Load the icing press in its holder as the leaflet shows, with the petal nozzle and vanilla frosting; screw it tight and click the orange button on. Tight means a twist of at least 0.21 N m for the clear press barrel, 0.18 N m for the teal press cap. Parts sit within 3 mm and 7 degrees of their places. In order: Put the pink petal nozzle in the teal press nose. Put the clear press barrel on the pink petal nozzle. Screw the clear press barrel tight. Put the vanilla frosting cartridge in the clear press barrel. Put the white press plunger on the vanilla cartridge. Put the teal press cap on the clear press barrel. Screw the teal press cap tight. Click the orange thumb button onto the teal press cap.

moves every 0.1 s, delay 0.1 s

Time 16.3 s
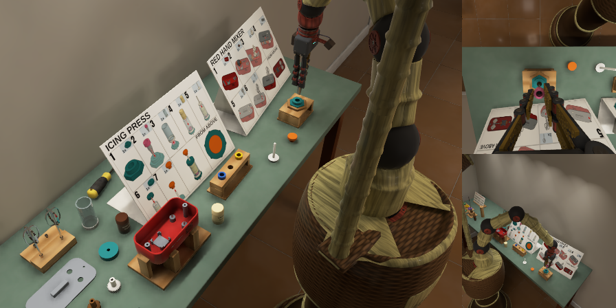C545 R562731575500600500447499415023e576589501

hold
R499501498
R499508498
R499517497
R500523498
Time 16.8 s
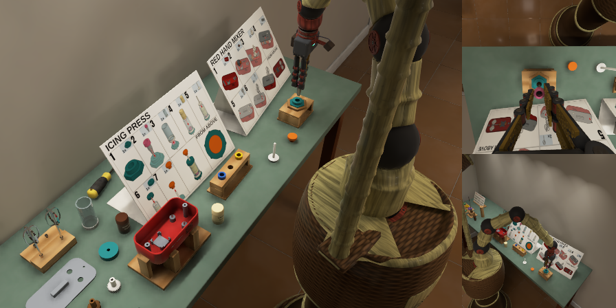C545 R562734575500600499447499415023e576590501

R500525498
R500524499
R500519498
R500514498
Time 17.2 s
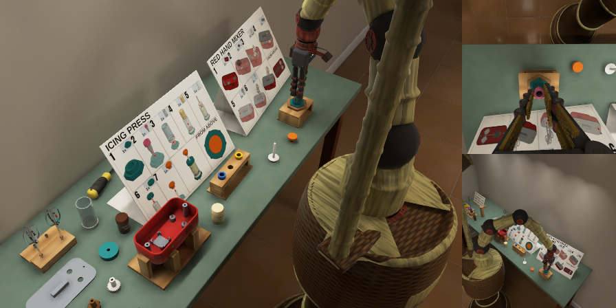C545 R562744575500600499447499415023e575595506

R500509498
R500505499
R500502499
hold
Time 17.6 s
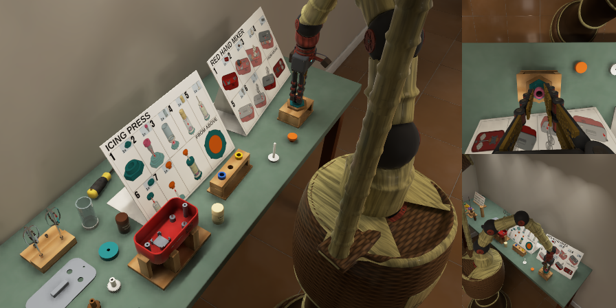C545 R562748575500600500447499415023e575598509

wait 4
R500498498500500500515
hold
hold
hold
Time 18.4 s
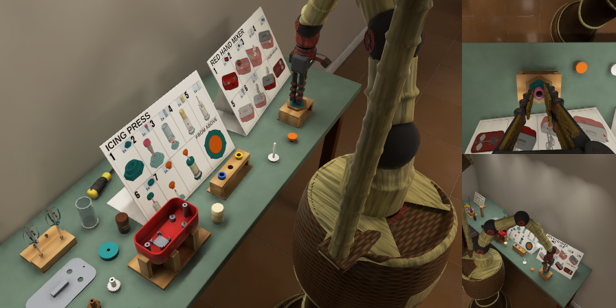C545 R562748575500600499447499415024e575598509

hold
hold
hold
hold
R500485498501499500540
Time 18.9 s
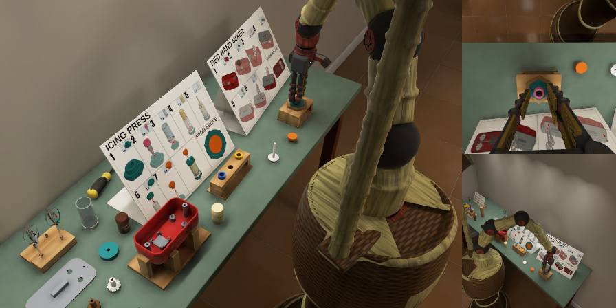C545 R562748575500600499447499415039e575598509

R498469497501498500540
R493451494501495500540
R486445488500492500540
R476444481499490500540
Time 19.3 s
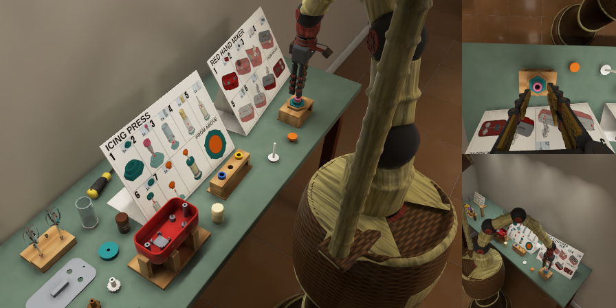C545 R560736574499600501451500413042e575592503

R467450474499488499540
R459456469499487499540
R454462465500486500540
R451468461499486501540
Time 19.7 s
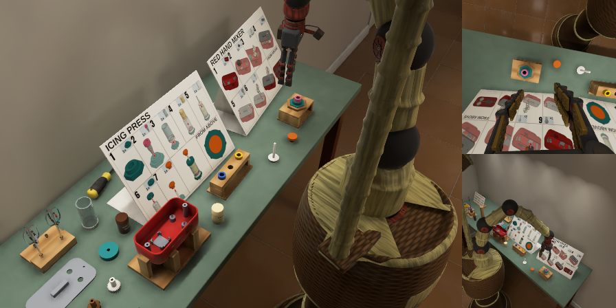C545 R547717564501600500466500406075e572581488

R449473459499485501533
R448477459499484500500
R447481459499484500500
R446484458499483501500
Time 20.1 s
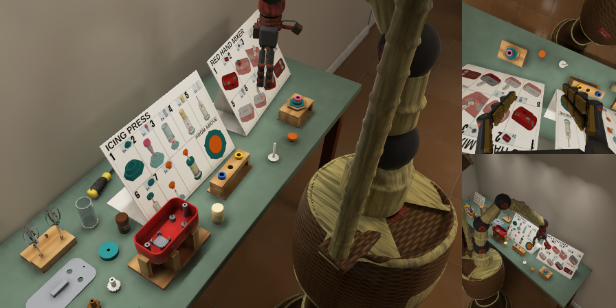C545 R527707549501600501486501401110e568575475

R446486457499483501500
R446487457499482501500
R446489457499482501500
R446491458499482501500
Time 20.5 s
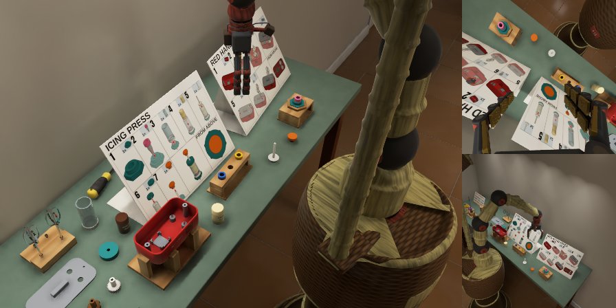C545 R505702532501600501510500400112e562573467

R446493458499482501500
R446493458499481501500
R446493457499481501500
R446493457499481501500
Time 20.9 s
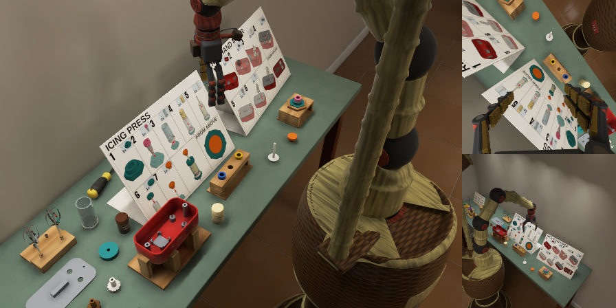C545 R483699516501600501534500406112e555574462

R446494457499481501500
R446493458499481501500
R446494458499481501500
R446495457499482501500
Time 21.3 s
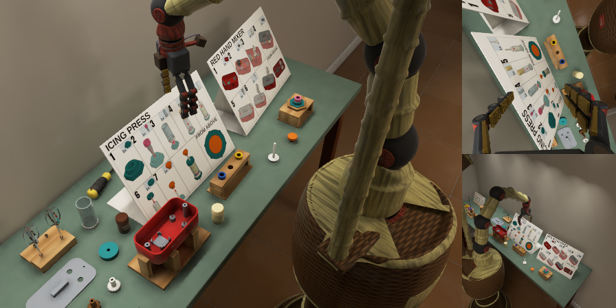C545 R461697500501600500557500418112e545576458

R446497457499482501500
R446499457499482501500
R447502457499482501500
R447506457500483501500
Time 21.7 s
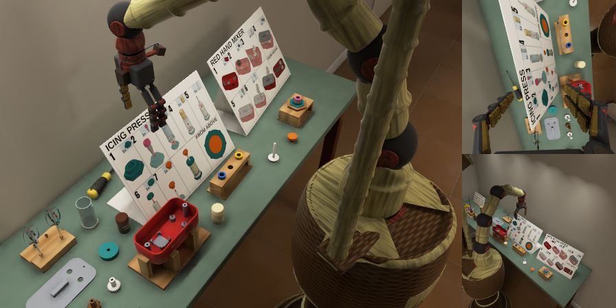C545 R439696484501600500576499434112e532582455

R447508458500484502500
R448514458499484502500
R450519460499485501500
R454528463499485501500
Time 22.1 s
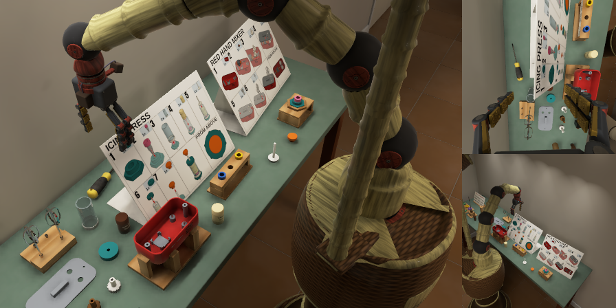C545 R418700467501600500588499453112e517591450

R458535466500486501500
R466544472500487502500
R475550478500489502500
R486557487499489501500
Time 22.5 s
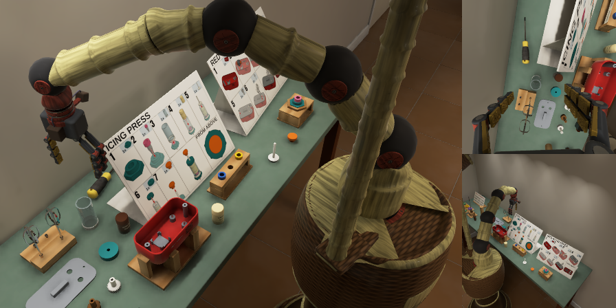C545 R401716455501600500595499470112e501606445

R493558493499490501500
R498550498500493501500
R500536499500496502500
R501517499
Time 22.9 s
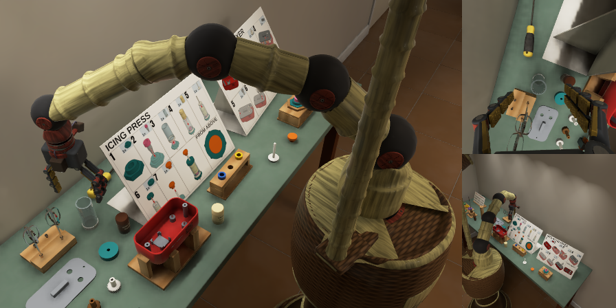C545 R398737453501600500598499482112e493620444

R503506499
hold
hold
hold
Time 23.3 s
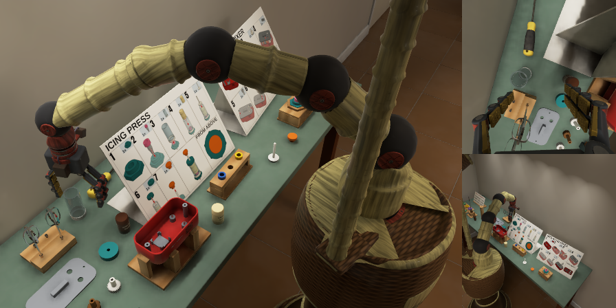C545 R398740452500600500598500482112e492621444

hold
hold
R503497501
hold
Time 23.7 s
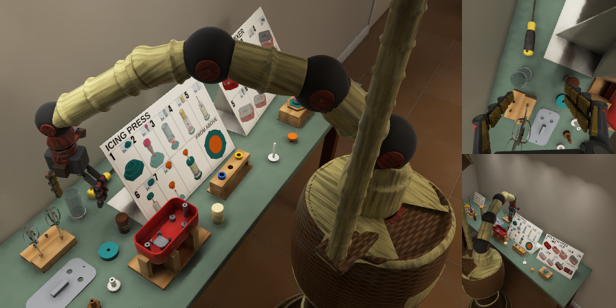C545 R398740452500600500598500482112e492622444

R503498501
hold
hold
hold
